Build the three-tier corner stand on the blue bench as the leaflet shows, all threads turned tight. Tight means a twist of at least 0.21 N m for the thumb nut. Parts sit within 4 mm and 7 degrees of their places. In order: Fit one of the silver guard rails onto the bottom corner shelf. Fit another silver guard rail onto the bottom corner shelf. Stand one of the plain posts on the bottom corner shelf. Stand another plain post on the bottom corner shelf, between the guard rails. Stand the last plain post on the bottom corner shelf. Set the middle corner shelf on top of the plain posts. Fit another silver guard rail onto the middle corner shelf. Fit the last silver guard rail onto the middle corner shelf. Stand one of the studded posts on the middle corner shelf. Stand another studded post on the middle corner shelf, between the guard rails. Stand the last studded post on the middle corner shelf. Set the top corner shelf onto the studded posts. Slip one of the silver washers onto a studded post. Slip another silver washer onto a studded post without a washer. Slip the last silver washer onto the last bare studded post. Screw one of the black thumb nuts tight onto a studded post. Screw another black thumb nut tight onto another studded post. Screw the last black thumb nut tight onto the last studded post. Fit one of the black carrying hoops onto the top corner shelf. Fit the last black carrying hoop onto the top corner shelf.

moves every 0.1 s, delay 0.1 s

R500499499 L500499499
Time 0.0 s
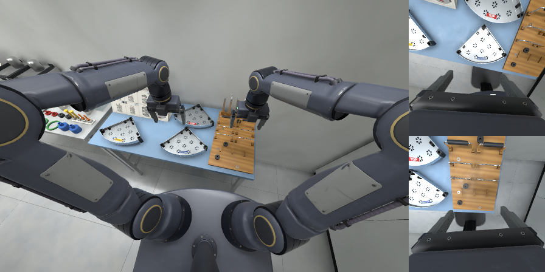C557 R547621339500600500600500492110e576534272 L465615342500600500600500492110e431533276

R500497499 L500497499
R500490499e500491500 L500490499e500491500
R500481499e500482500 L500481499e500482500
R500475499e500477500 L500475499e500477500
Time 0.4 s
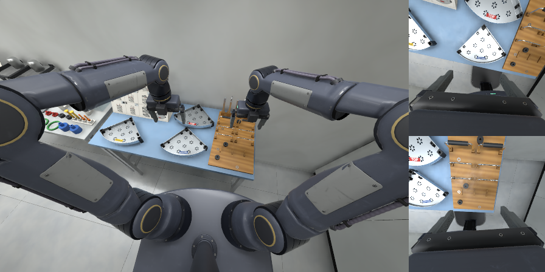C557 R547620339500600500600500492110e576535272 L465614342500600500600500492110e431534275

R500475499e500479500 L500475499e500479500
R500477499e500479500 L500477499e500479500
R500484499e500480503 L500485499e501480502
Re500488503 L500493499e501487502
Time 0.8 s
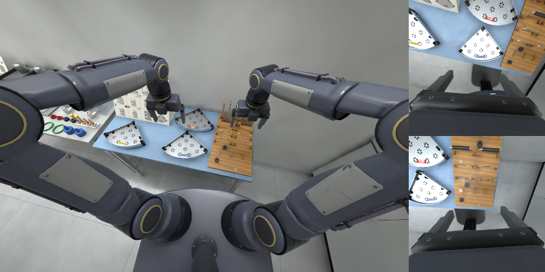C557 R547620339500600500600500492110e576535272 L465614342500600500600500492110e431534275

hold
hold
hold
hold
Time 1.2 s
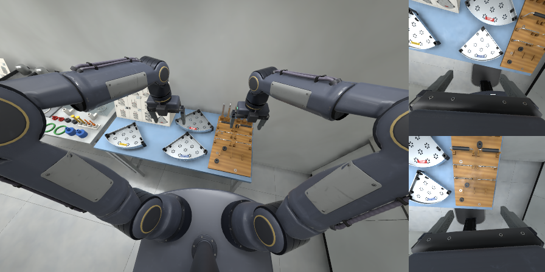C557 R547621339500600500600500491110e576534272 L465615342500600500600500492110e431533276

B500501500
B503508497
B509519492
B515532487
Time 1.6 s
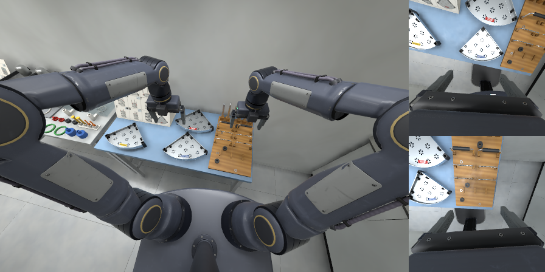C557 R547621340500600500600500492110e576534273 L465615342500600500600500492110e431533276

B520543483
B523550479
B526555477
B527557476
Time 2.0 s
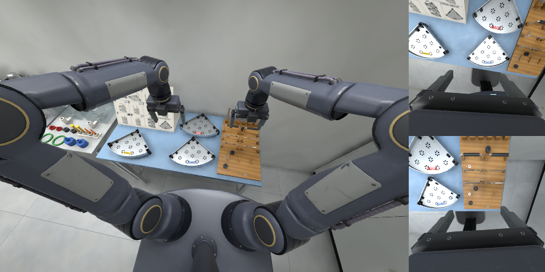C557 R547621340500600500600500492110e578534272 L465615343500600500600500492110e433533274

B525554478
B523550479
B519541483
B514531487
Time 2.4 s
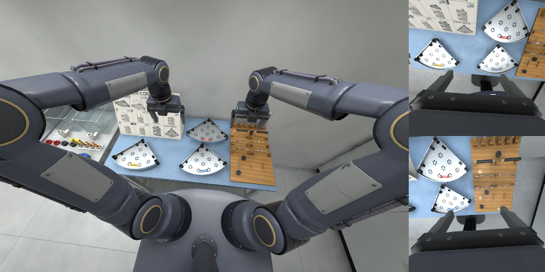C557 R547621339500600500600500492110e579534271 L465615342500600500600500492110e434533274

B508518493
hold
hold
hold
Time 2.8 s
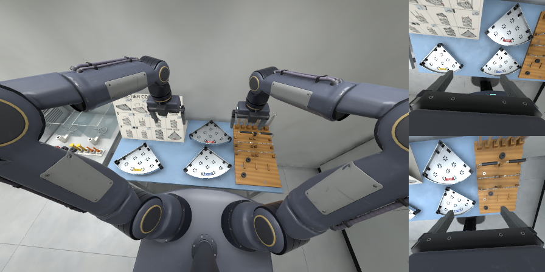C557 R547621339500600500600500492110e577534272 L465615342500600500600500492110e431533275

hold
hold
hold
hold
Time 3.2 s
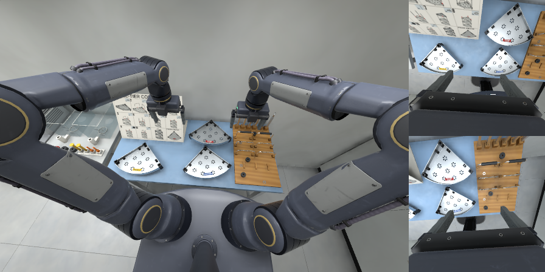C557 R547621339500600500600500492110e576534272 L465615342500600500600500492110e431533276

R506515499 L487509499
R513532500500499500500 L473520500
R518546500500496500500 L460530501
R520551500500493500500 L455534500500501500500
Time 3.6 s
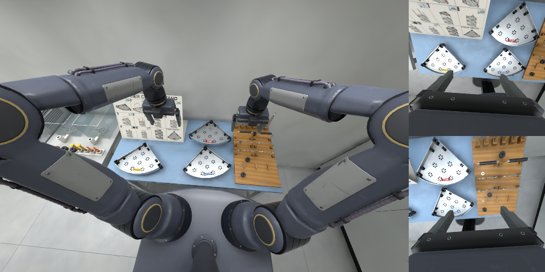C557 R550630340500600500600500493110e576535275 L458621343500600500600500492110e430533275

R521554500500487500500 L452536500
R521553500501480500460 L453535500500501500500
R519547500501473500460 L452535500501502500500
R514537500501468500460 L453535500501503500500
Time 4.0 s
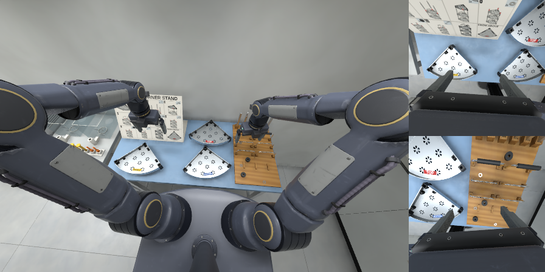C557 R559653340500600500599500516110e579540285 L438636343501600499599499490110e427534278

R509525500500466500500 L453535500500503501500
R506516499500464500460 L452536501500504501500
R504509500501465500460 L453535501501506500500
R503506499501464500462 L452536500501507500460
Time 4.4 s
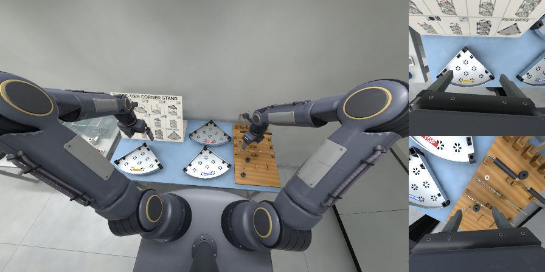C557 R563663340500600500578500562070e583546292 L417652344500600499599500484110e423539286

R502505499500464500500 L453536500500511501460
R501506499500465500500 L456534501500515501460
R501508500500466500500 L466528500501523500500
R502510499500467500500 L476520500501530500500
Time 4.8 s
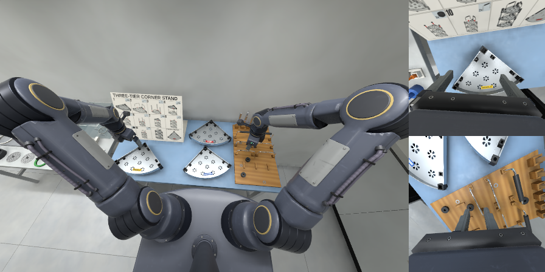C557 R564666340500600500537500593032e587549293 L398667344500600499594499466104e415547295

R502515499500477500500 L486514500501533501460
R501518499501487500500 L493513500500532501460
R501513499 L497516500500523500460
L499519499500512500466
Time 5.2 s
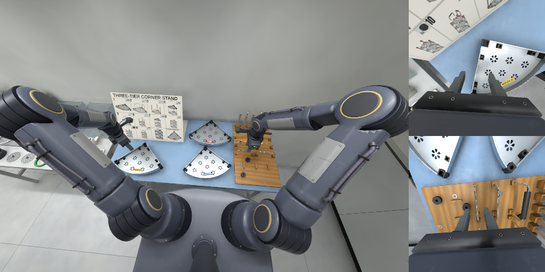C557 R564673340500600500508500600032e590553297 L393674345500600500570500428047e408554297

R500499499500500500500 L499513498
R500499499 L501504499501501500500
hold
hold
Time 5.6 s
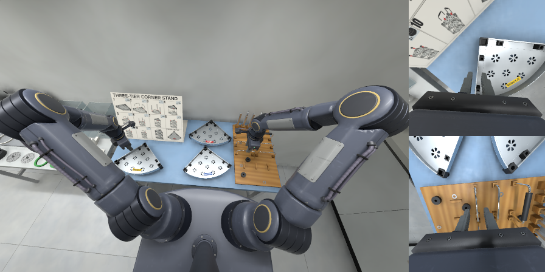C557 R564673340500600500508500600032e590554297 L393679344500600500565500424020e406557299

hold
hold
hold
R501499499
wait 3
R500511498
R500522498
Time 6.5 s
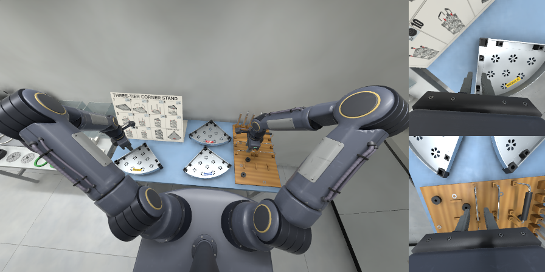C557 R564673340500600500508500600032e590554297 L393679344500600500565500424020e406557299

R500524498 L500499499
R501519499
R501513499
R500508499500500500468
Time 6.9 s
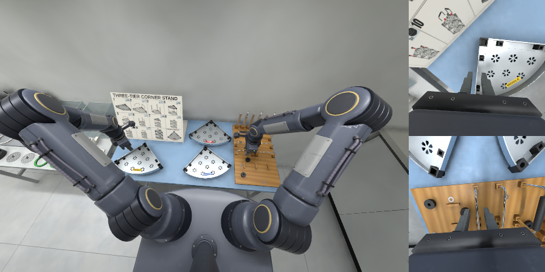C557 R564682340500600500508500600032e589558303 L393678344500600500565500424020e406557299

R500503499 L501499499
hold
hold
hold
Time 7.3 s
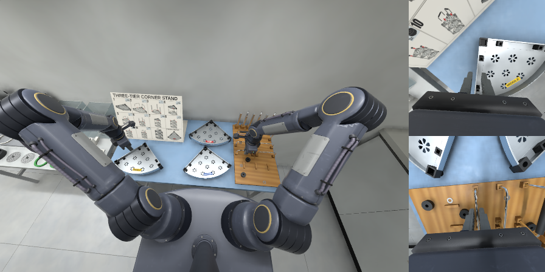C557 R564684340500600500508500600004e589560304 L393678344500600500565500424020e406557299

hold
R500497499
R500483499
R499468499
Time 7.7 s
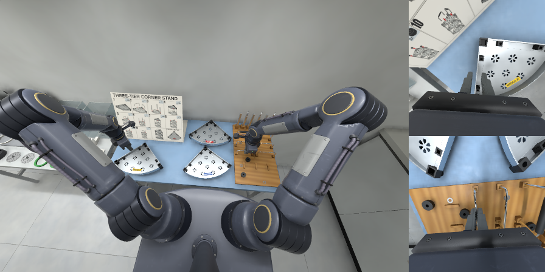C557 R564683340500600499508501600003e589560304 L393678344500600500565500424020e406557299

R491458498500497500500
R480458497500492500500
R464469495500486500500
R451483494500482500500
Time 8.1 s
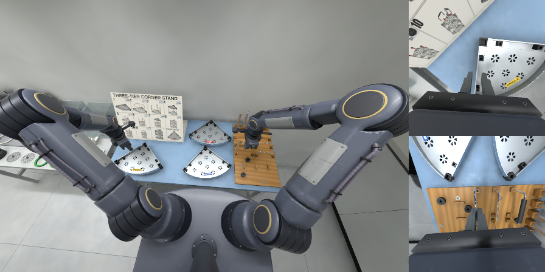C557 R558666339500600500501500600003e588551295 L393678344500600500565500424020e406557299

R444495493500480500500e481504517
R442502493500479500500e478509523
R443506493500479501500e473510524
R442507493500479501500e468511525
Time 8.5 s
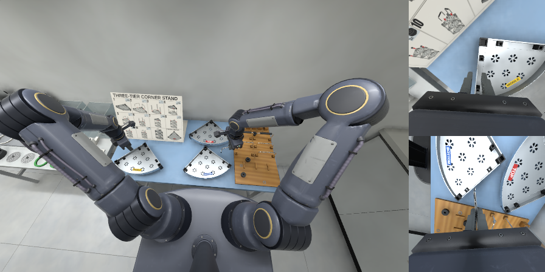C557 R534665337500600500471500596003e580551301 L393678344500600500565500424020e406557299

R443506493500479500500e467513523
R443506492500478500500e464515522
R443507492500478501500
R445508493500480501500
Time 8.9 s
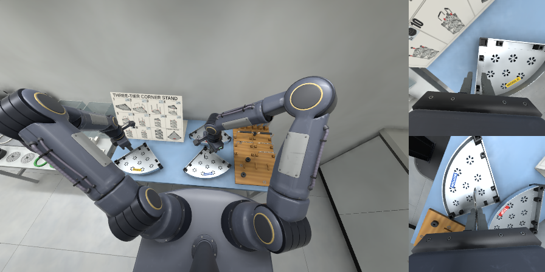C557 R510668334501600499443501582003e566556310 L393678344500600500565500424020e406557299

R450510494500482501500
R461511495501486500500
R476513496501491501500
R489514497500495501500
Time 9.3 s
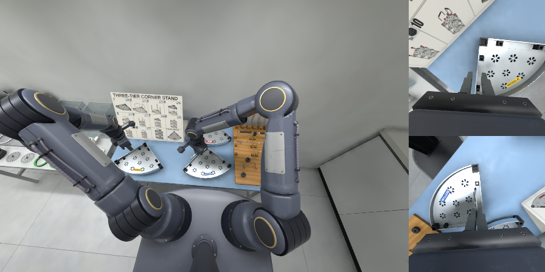C557 R491673332501600500425501566003e551563317 L393678344500600500565500424020e406557299

R498510499
hold
hold
hold
hold
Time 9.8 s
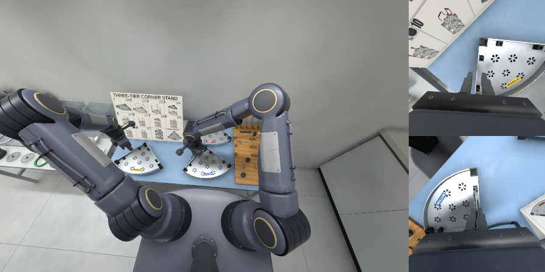C557 R489676332500600499423500564003e548567319 L393678344500600500565500424020e406557299

R502502499
R502505499501501500500
R501508499
R501509499
R501511499
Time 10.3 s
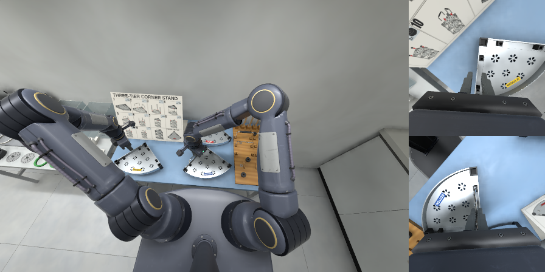C557 R490678332500600500424500565003e547567319 L393678344500600500565500424020e406557299

R501513499
R500509499
hold
hold
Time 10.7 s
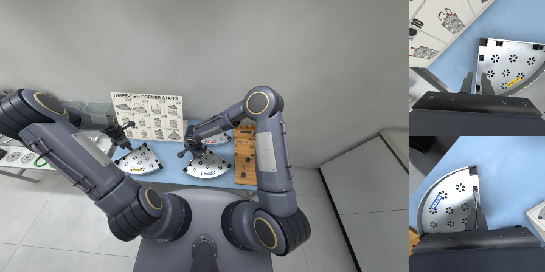C557 R490683332500600500424500565003e545570320 L393678344500600500565500424020e406557299

hold
R501500499500500500529
hold
hold
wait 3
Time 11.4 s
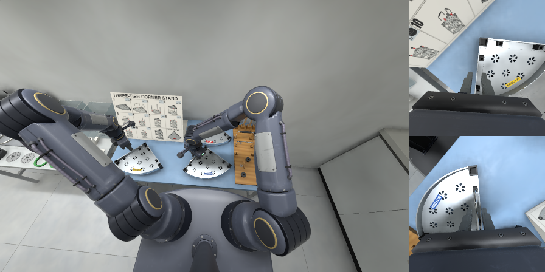C557 R490683332500600500424500565029e545570321 L393678344500600500565500424020e406557299

R501490499
R501473500
R508460500500502500500
R520455500500505500500
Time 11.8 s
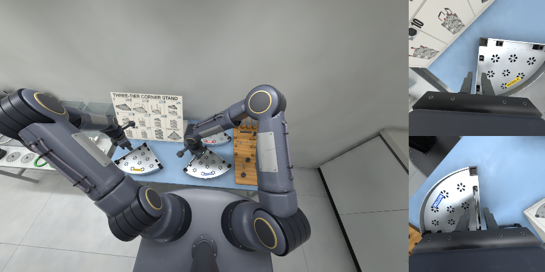C557 R490679332500600500424500565032e547567319 L393678344500600500565500424020e406557299

R535462500500509500500
R549475502500512500500
R559488503499515500500
R561498502499515500500
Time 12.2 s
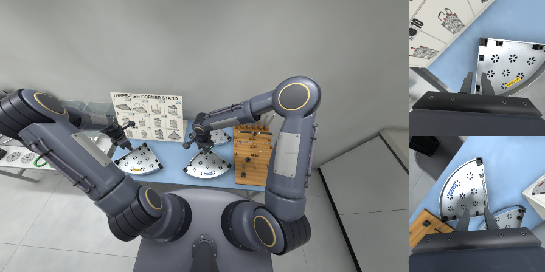C557 R503663333500600500432500573032e561556311 L393678344500600500565500424020e406557299

R561502502500516500500e539492482
R561503502500516500500
R561502503500516500500
R561502503500515499500
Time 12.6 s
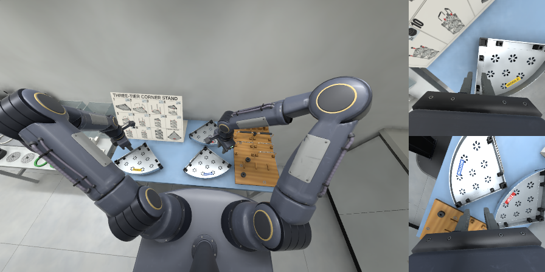C557 R529663334499600500451500587032e578552302 L393678344500600500565500424020e406557299

R563503502500516499500
R562503502500516500500
R561503502500516500500
R561503503500516500500
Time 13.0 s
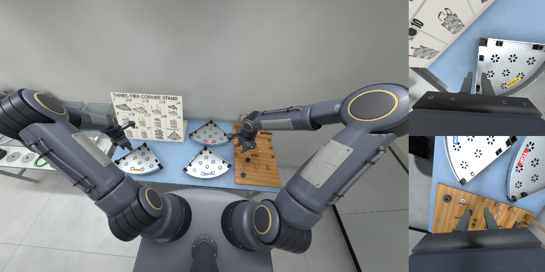C557 R554665335500600500472500596032e589550293 L393678344500600500565500424020e406557299

R562503503500515499500
R561504502500515499500
R556505502500514499500
R548507502500513500500
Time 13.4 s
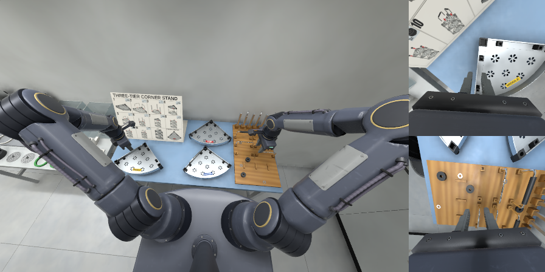C557 R580666337500600500495500600032e598550286 L393678344500600500565500424020e406557299

R535510501500509500500
R518515500
R506514499501501499500
R500507500
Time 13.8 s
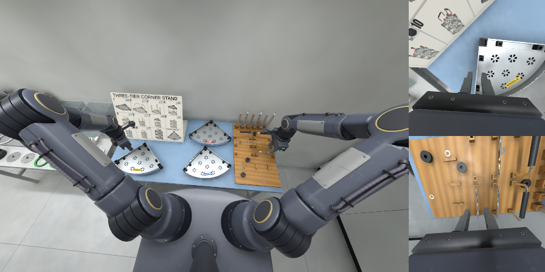C557 R595671337500600499508501600032e602554285 L393678344500600500565500424020e406557299

hold
R500499499500500500500
hold
hold
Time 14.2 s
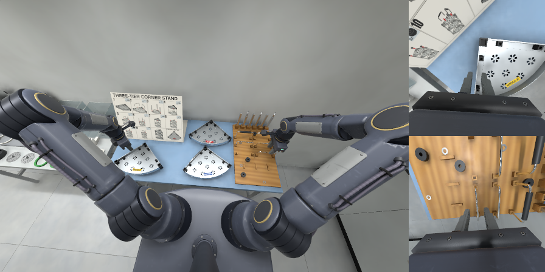C557 R595673337500600500508500600032e603555286 L393678344500600500565500424020e406557299

hold
R500511499
R500522499
R500525500
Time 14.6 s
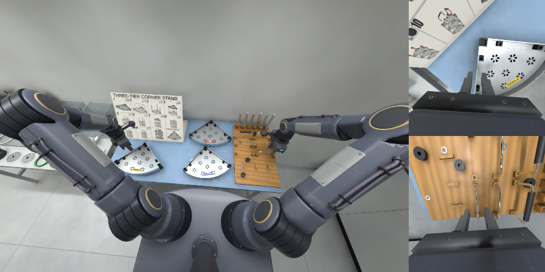C557 R595676337500600500508500600032e603555287 L393678344500600500565500424020e406557299

R500519500
R500513499
R500508499
hold
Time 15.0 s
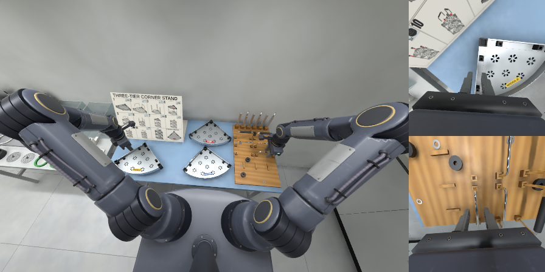C557 R595683337500600500508500600032e604561292 L393678344500600500565500424020e406557299

R500501499
hold
R500499499500500500468
hold
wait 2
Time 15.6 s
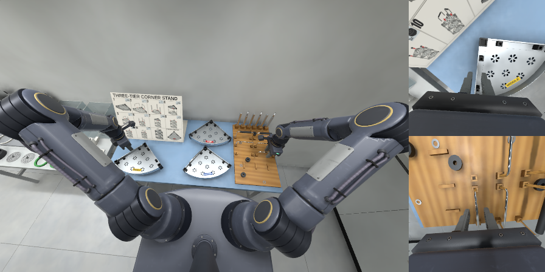C557 R595684337500600500508500600032e604561293 L393678344500600500565500424020e406557299

hold
hold
hold
hold
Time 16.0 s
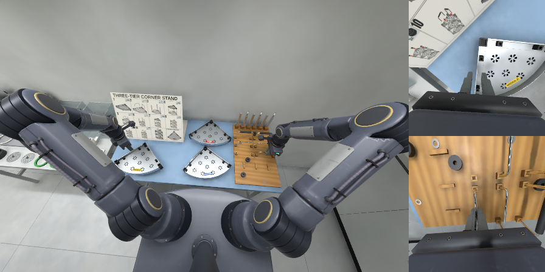C557 R595684337500600500508500600003e604561293 L393678344500600500565500424020e406557299

R500491499
R500476499
R495463499500501500500
R486457499500504500500
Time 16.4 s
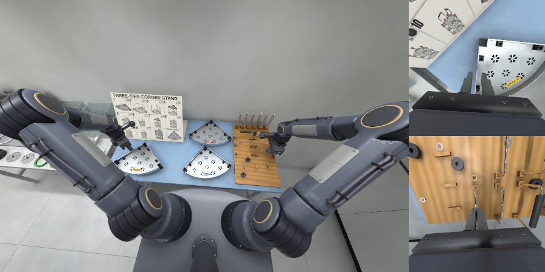C557 R595678337500600500509500600003e603558290 L393678344500600500565500424020e406557299

R472462498500507500500
R456474498500510501500
R447489497500512501500e482492507
R443499497499513500500
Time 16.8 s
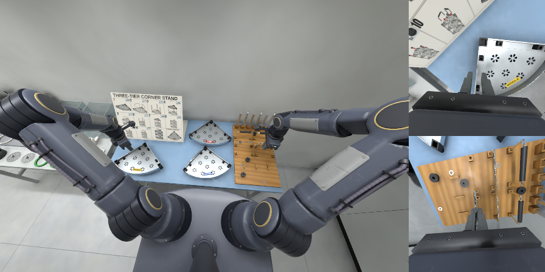C557 R581664337500600501520499598003e597549285 L393678344500600500565500424020e406557299

R442504497500514500500
R442506497500514500500
R443507496500514501500
R444507496500514501500
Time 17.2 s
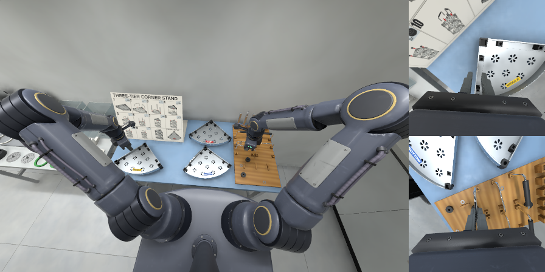C557 R557666336501600500539500592003e587548292 L393678344500600500565500424020e406557299

R443507497500514501500
R442507497500514500500
R447509497500513500500
R455510497500511501500
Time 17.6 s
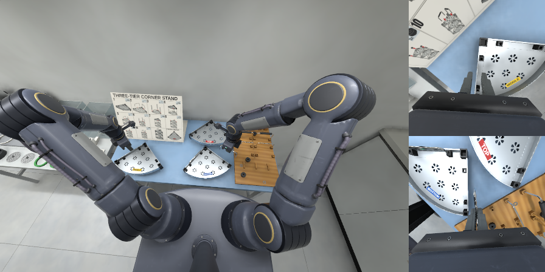C557 R533670335501600500557500582003e571549302 L393679344500600500565500424020e406557299

R468512498501508501500
R484515498
R495513499500501500500
hold
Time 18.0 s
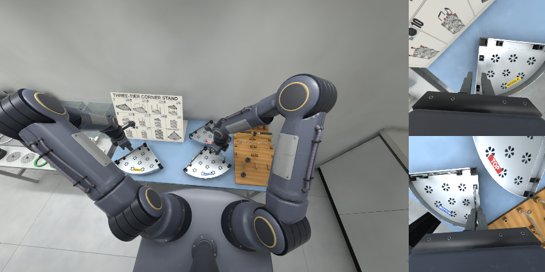C557 R522676334500600500564500577003e559552308 L393679344500600500565500424020e406557299

hold
R500499499
hold
hold
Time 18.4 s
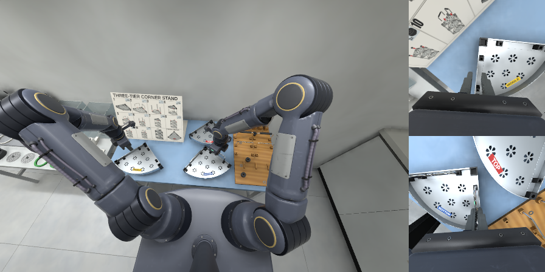C557 R521676335500600500564500577003e558553309 L393678344500600500565500424020e406557299

hold
R501502499
R501505499
R501508499
R501509499
